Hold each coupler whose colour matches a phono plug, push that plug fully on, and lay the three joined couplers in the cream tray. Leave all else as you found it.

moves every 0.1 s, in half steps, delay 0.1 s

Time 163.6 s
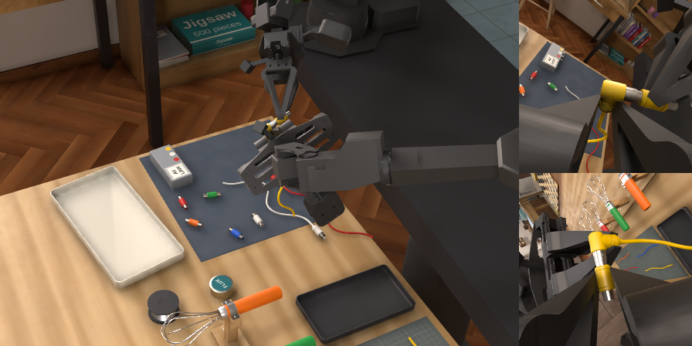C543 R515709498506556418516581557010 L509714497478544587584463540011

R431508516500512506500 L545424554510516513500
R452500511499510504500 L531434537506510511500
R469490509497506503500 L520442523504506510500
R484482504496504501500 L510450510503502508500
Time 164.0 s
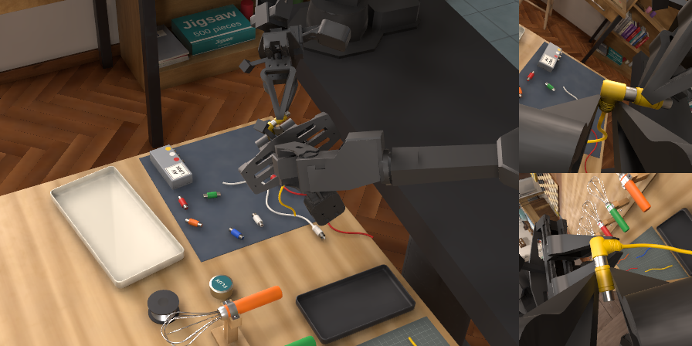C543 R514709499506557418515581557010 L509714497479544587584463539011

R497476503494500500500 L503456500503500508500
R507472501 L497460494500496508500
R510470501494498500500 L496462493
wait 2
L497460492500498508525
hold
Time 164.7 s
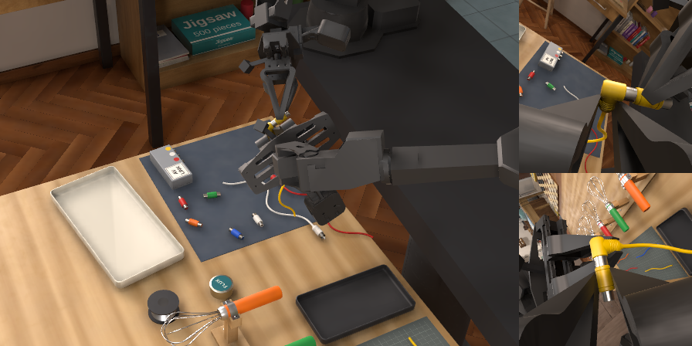C543 R514710499506557418516581557010 L509714497478544587584463540012

L496460493503498508500
L499458496
L500456497
L504450493504498510500
R503472503 L511442486504496510500
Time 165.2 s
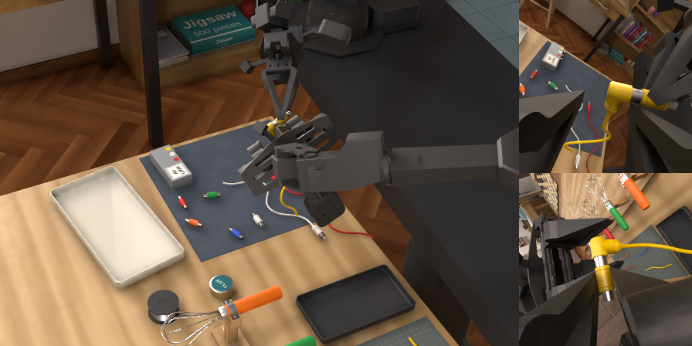C543 R515710499506557418516581557010 L509714497478545587584463540036

R490480504496498507500 L515434470501492510500
R475488509500498514500 L517430458500490511500
R455496514507496524500 L517442460496490510500
R441502517511494534500 L515470476490492507500
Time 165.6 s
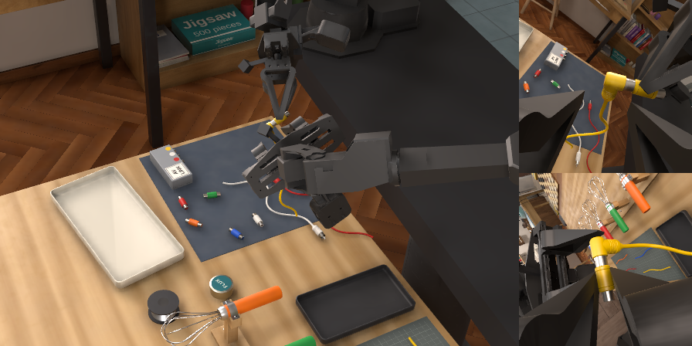C543 R514710499505557418512581557010 L510712493475545586583463543036

R432504517514490540500 L507518504480496503500
R428504519516488544500 L497558528475500500500
R427504520517486545500 L492588548469504500500
R425504521520486545500 L489614559465508499500
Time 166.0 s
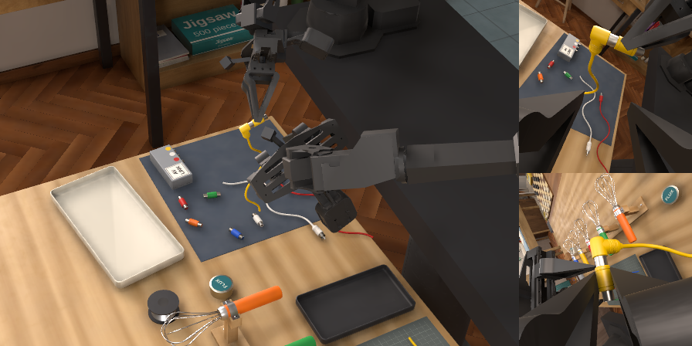C543 R504714502498565424493575565010 L511718493474554580581467548036

R422504521520486545500 L487618561462508502500
R422504521523488545500 L487610561462510504500
R421504523523488545500 L486606562463510509500
R422504524524488544500 L486604565465510510500
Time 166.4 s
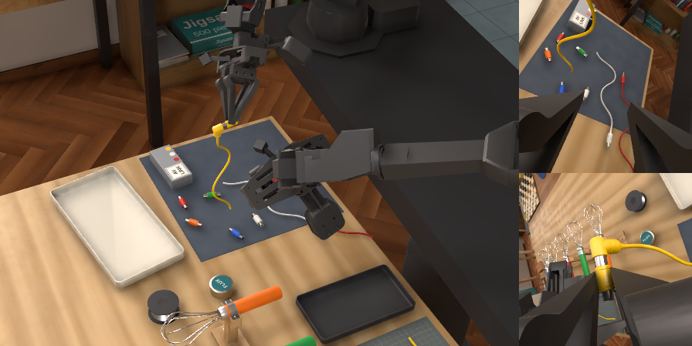C543 R493718506487573433471562573010 L510738501479570568583476551036

R422502524526486542500 L485606567466512514500
R422502524527486541500 L486608568468512516500
R421502523527488541500 L488604564472514517500
R421502523528488542500 L487594558475512517500
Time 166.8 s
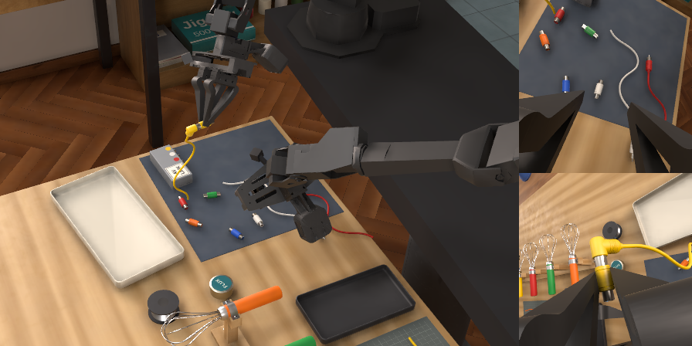C543 R483722510476579443453542578010 L509757510479581555587489549036

R421502523530490541500 L489572548479510516500
R421502523531490539500 L489548537486508514500
R422502524533490538500 L489520525
R422502524533490538500 L489502517
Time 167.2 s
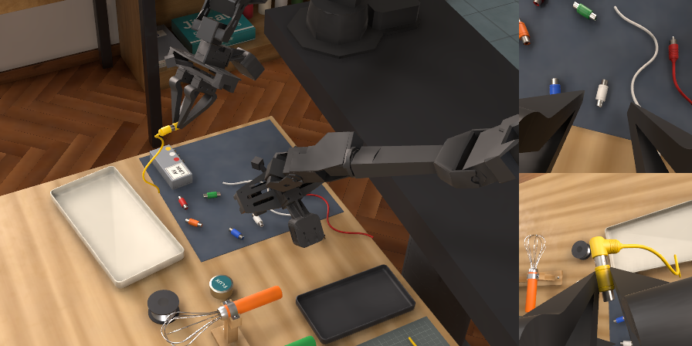C543 R473725513464581454443520580010 L508770516477585547589499545036

R421502526533490538500
R421504526534492537500
R424510523534492534500
R431518519531494531500
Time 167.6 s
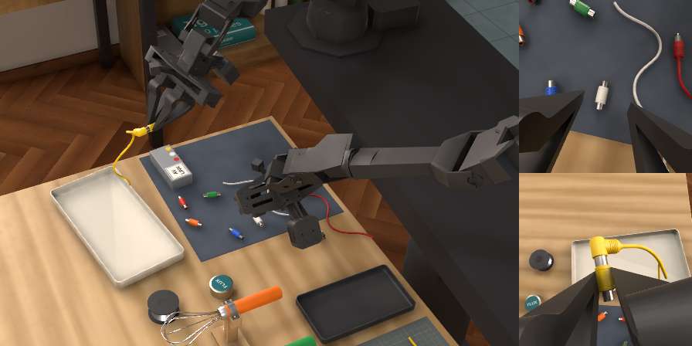C543 R460729518450581470437490577010 L508772517477586546590501544036

R448534507526496523500 L492480509501500504500
R465552496518496515500
R479574487513498510500
R489590480
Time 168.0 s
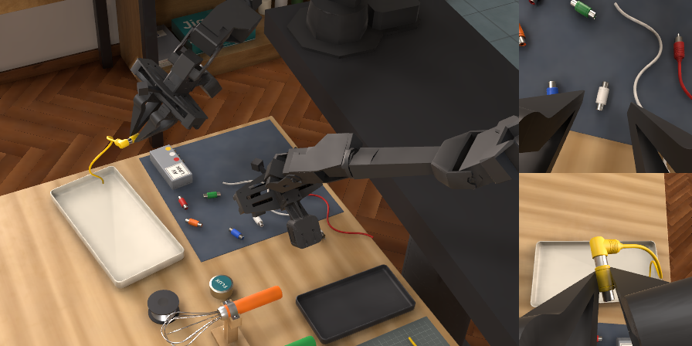C543 R453738519442579481437471572010 L508772517476586546590502544036

R494598475501498504500 L493482507
R497600472
R498600473
R497594475497498500500
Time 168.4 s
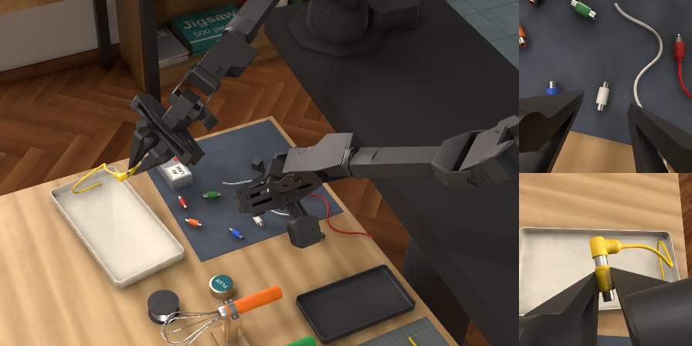C543 R452755517441579483437469571010 L508772517476586545590502544036

R497588475497498500500
R497580475497498500500
R497568477499498501500
R497554480
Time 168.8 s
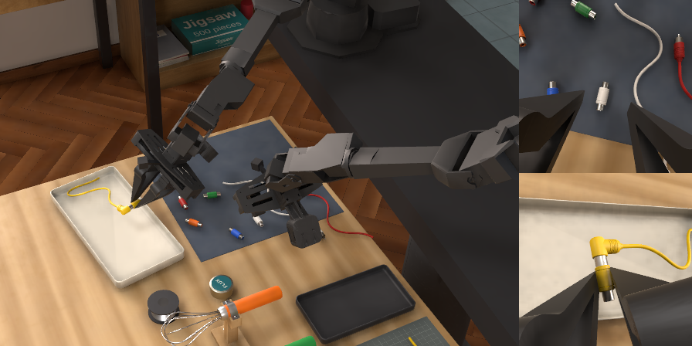C543 R452772515443581484436469570010 L508772517476586545590502544036

R497536483
R496522484
R497508486
R496498487
